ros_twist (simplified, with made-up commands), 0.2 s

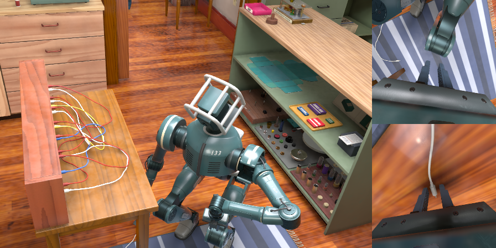R 51 -391 14, -18 -9 -98, 45 -90 0, 28. L 256 155 527, -23 -6 -97, -23 97 0, 21. Base. Camera 1430 537 1979, -73 -36 -58, -48 87 7

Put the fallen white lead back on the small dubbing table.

right_twist: {linear: {x: 0.000, y: 0.000, z: 0.000}, angular: {x: 0.01, y: 0.04, z: 0.04}}
right_gripper: {position: 0.000}
left_twist: {linear: {x: 0.000, y: 0.000, z: 0.000}, angular: {x: 0.00, y: 0.00, z: 0.00}}
left_gripper: {position: 0.021}
cmd_vel: {linear: {x: 0.000, y: 0.000}, angular: {z: 0.00}}
